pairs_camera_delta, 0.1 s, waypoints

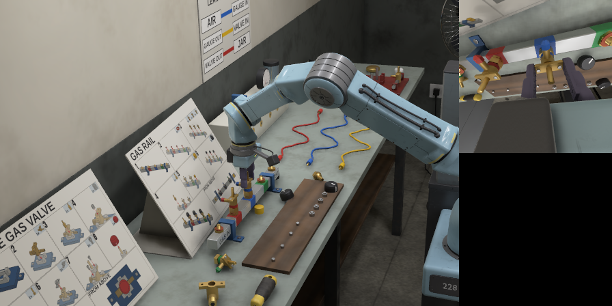R 41 78 1909, 4 91 40, 39 -39 84, 39. Base. Camera 925, -5 -92 -39

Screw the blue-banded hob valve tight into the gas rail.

position x=-1 y=+0 z=+1 rotation rx=+0.1 ry=+1.3 rz=+0.5 grip=-39 | base forward=+0 left=+0 turn_left=+0.0
